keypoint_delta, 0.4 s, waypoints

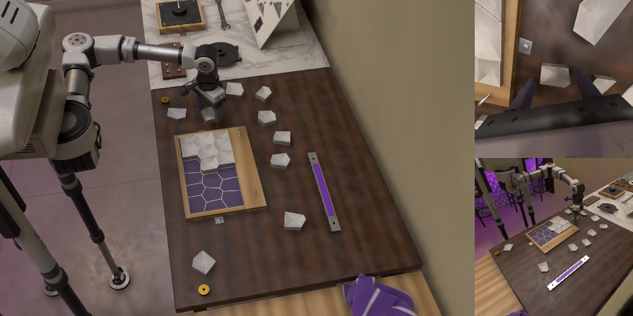R -87 1126 1083, 0 100 0, -68 0 74, 73. Base. Camera 1154, 0 78 62, 100 0 0

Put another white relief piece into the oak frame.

R500502500473500530527500471 B500500500
